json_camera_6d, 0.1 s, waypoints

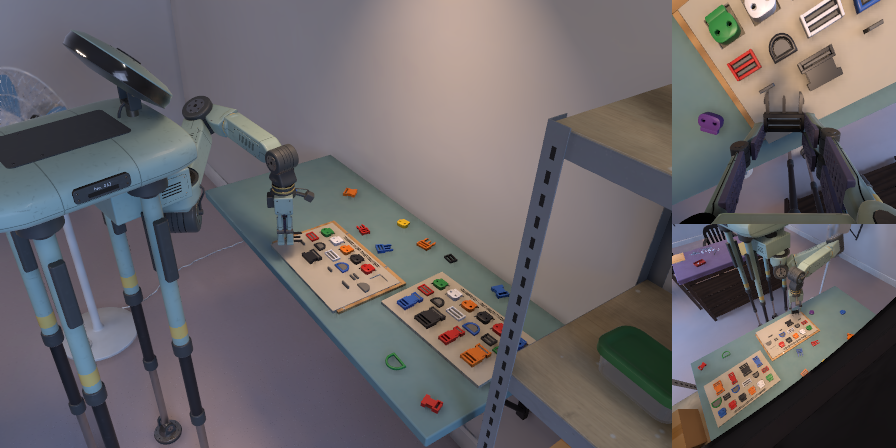R -147 28 1718, -1 82 57, 6 56 -82, 47. Base. Camera 1042, 0 -83 -55
{"arm": {"position": [-0.147, 0.028, 1.718], "rotation": [0.998, -0.026, 0.051, 0.057, 0.565, -0.823], "gripper": 0.047}, "base": [0.000, 0.000, 0.000]}

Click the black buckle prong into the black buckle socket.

{"arm": {"position": [-0.141, 0.048, 1.697], "rotation": [0.972, -0.126, 0.198, 0.235, 0.543, -0.806], "gripper": 0.038}, "base": [0.000, 0.000, 0.000]}
